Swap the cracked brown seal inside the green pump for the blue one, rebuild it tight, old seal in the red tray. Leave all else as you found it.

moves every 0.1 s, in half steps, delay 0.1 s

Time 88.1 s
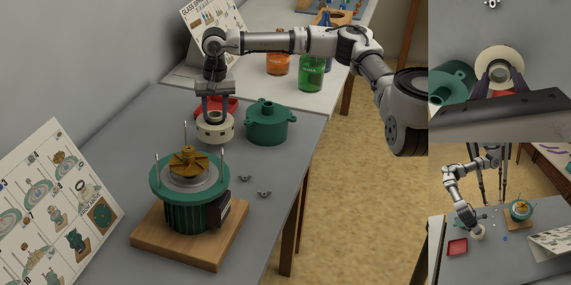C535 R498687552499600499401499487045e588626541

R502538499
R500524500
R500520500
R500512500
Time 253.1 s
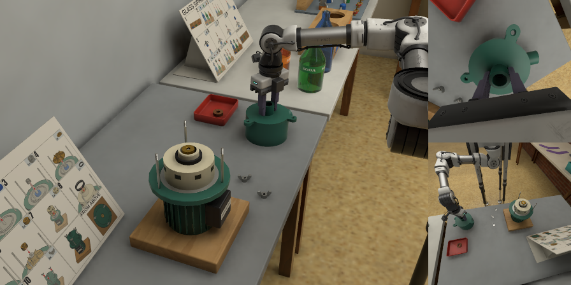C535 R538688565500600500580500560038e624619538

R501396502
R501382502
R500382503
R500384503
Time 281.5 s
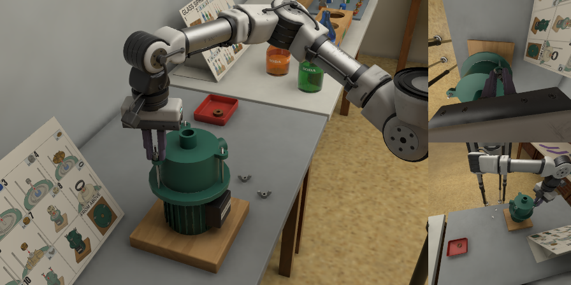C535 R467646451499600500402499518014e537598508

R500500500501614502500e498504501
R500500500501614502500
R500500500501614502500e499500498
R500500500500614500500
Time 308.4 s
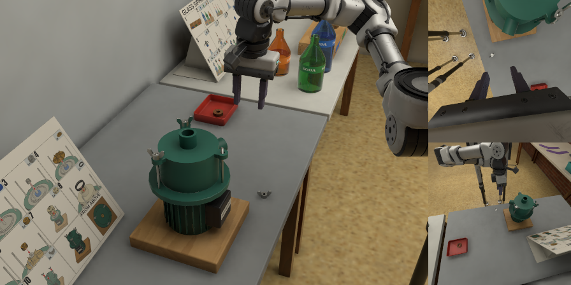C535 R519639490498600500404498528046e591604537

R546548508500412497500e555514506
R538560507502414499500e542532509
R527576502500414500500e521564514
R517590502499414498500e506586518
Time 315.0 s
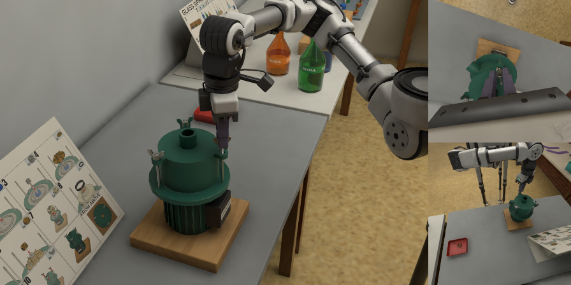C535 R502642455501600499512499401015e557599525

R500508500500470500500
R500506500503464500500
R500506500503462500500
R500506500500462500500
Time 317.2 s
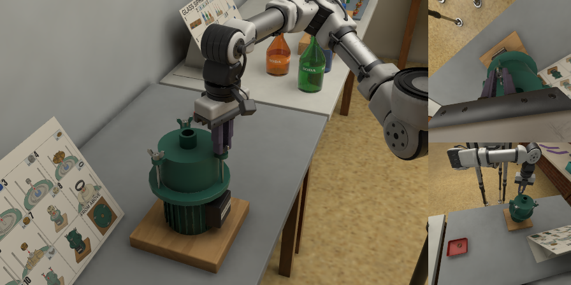C535 R502645455500600499422499438015e558598525

R498506501500570500500
R498506501500528500500e498510504
hold
hold
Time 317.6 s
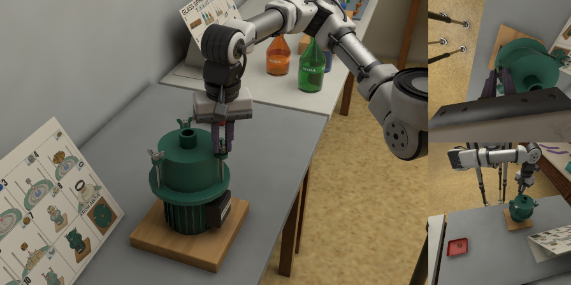C535 R501645455499600499401499484015e558599525

R500506503500502500529
hold
hold
hold
R500504500
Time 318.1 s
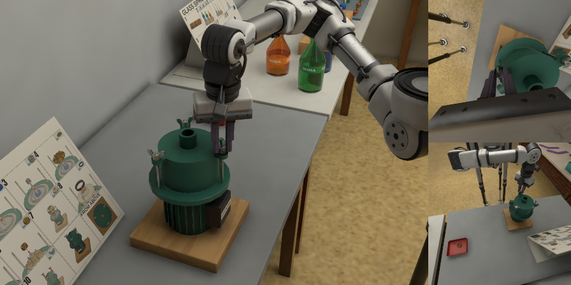C535 R501645455500600500401499484023e558599525

hold
hold
R503496500
R508494504
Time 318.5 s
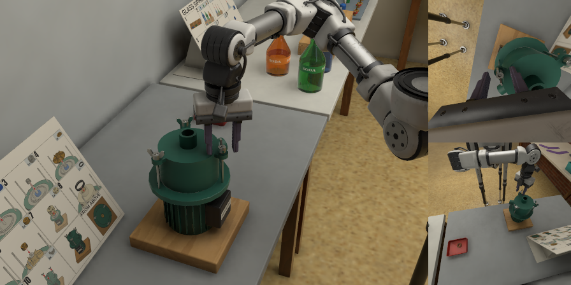C535 R501646455499600500401499485044e558600525

R511494522
R512498536
R518500537
R528500527
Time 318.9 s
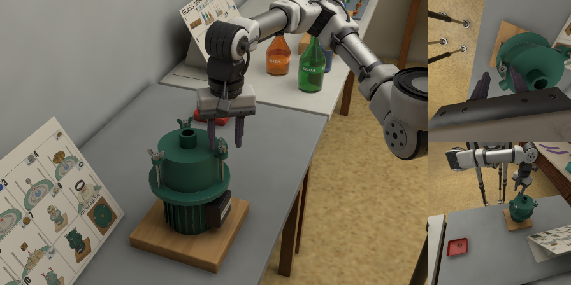C535 R504645459499600499401499485044e562600528

R534500509
R538500494500500500500
R535500476
R524500462
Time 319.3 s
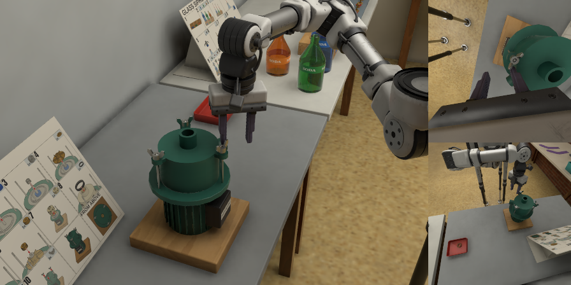C535 R510645462499600499401499485044e568601531

R509500456
R498500454
R483500460
R471500472
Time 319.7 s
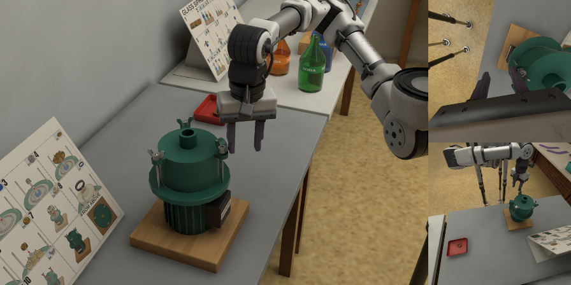C535 R513645453499600500401499485044e564598528

R464502489
R462502506
R465502524
R475500536
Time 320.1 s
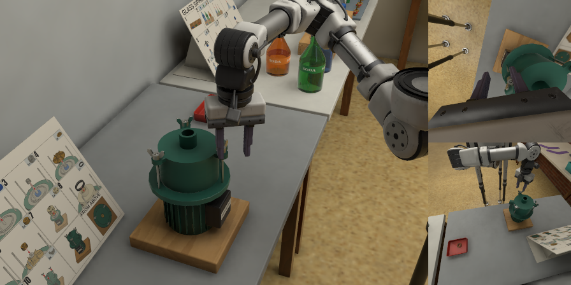C535 R506645451500600500401500485043e558598525

R489500546
R502500546
R517500540
R529500528
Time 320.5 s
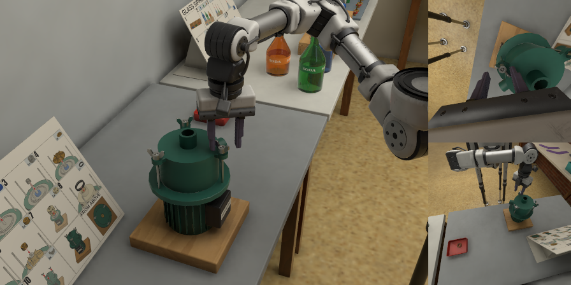C535 R503645459499600499401499485044e562600528

R536500511
R540500493
R534500475
R524500462
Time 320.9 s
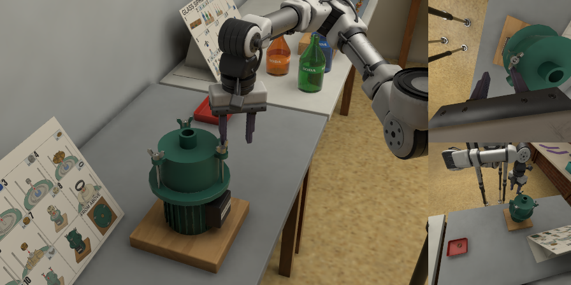C535 R510645462499600499401499485044e568601531

R509500456
R498500454
R483500460
R471500472
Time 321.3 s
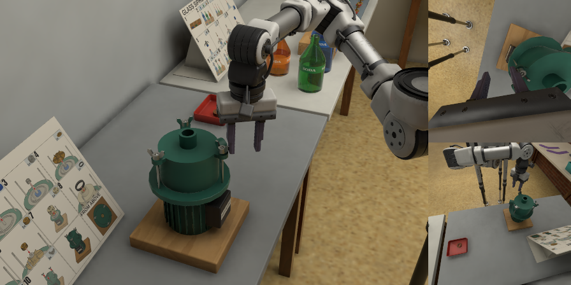C535 R513645453499600500401499485044e564598528

R464502489
R462502506
R465500524
R475500536
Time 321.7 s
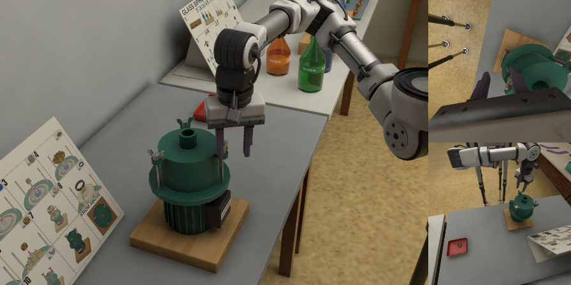C535 R506645451500600500401500485044e558598525

R489500546
R503500548
R519500538
R529500526
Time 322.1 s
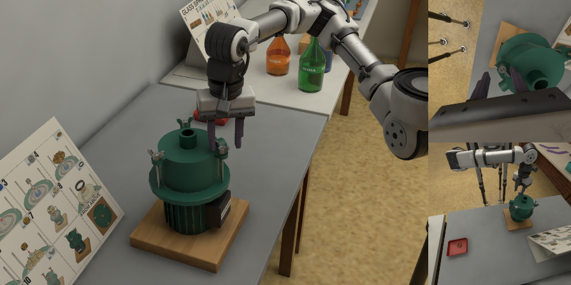C535 R503645459499600499401499485044e562600528

R536500511
R538500494
R535500476
R525500464
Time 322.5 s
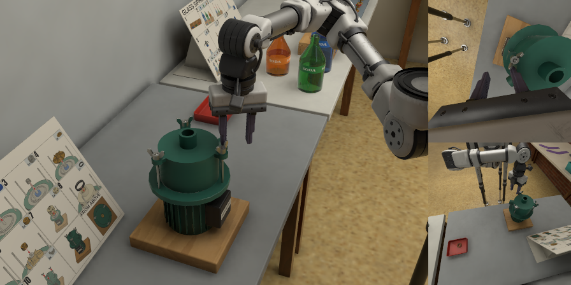C535 R510645462499600499401499485044e568601531

R509500456
R497500452
R481500459
R471500472
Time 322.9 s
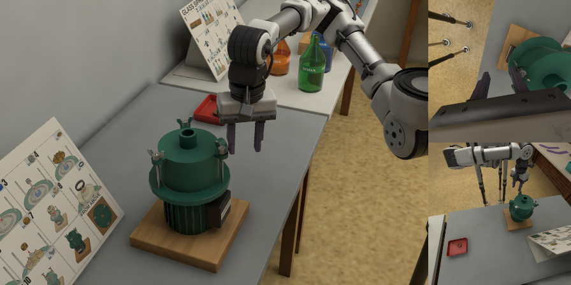C535 R513646453499600500401499485044e564598528

R464502489
R462502506e487498492
R466502525
R476500538
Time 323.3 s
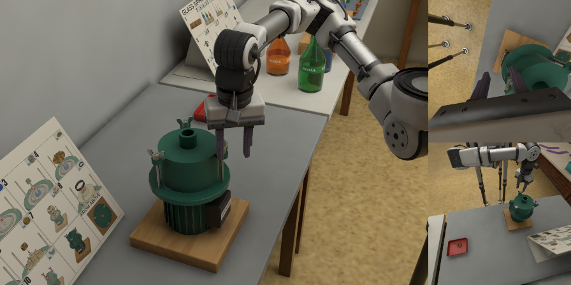C535 R506646451500600499401500485044e558597524

R489500546
R502500546
R517500540
R530500527
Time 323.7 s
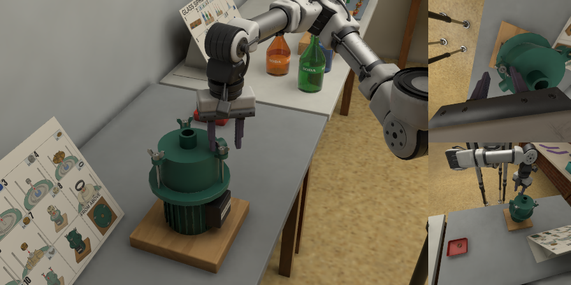C535 R503646459499600499401499485044e562599528

R536500511
R537500492
R534500475
R525500464
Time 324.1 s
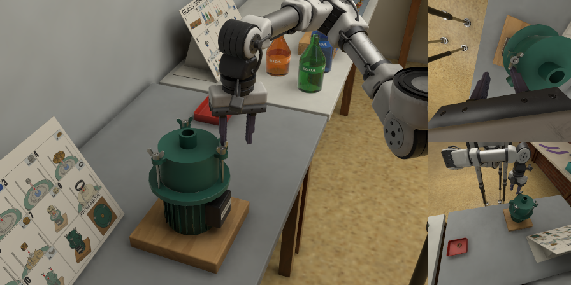C535 R510646462499600499401499485044e569600531

R511500454
R499500453
R492500456e456504481
R487500462e451522485
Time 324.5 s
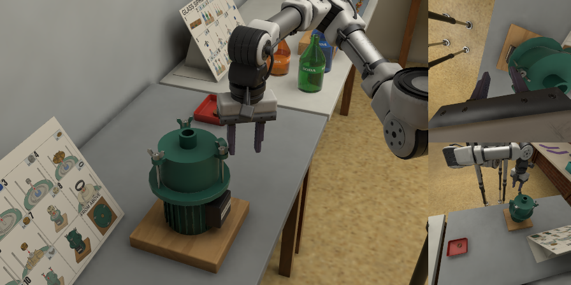C535 R513646453499600500401499485044e564597528

R473500470e451520482
R457500483
R452502509
R458502534
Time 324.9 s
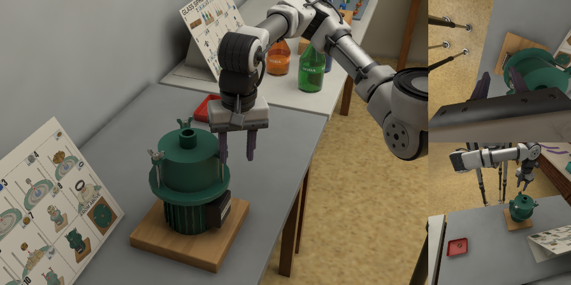C535 R507646447500600499401499485044e554600524

R474502542
R491502534
R500500520
R500500507
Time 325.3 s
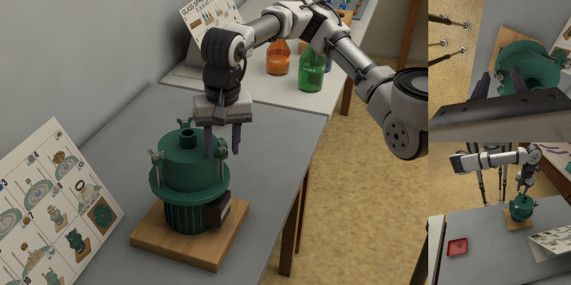C535 R501646454500600499401499485044e556602526

hold
hold
R500500500500500500495
hold
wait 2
